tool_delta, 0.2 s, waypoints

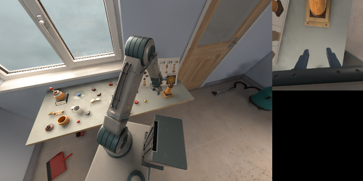R 195 680 522, 22 97 11, 44 0 -90, 46. Base. Head -79 52. Camera 790, 0 78 62, 100 0 0

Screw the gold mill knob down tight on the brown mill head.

R442495515500485500500 B500500499
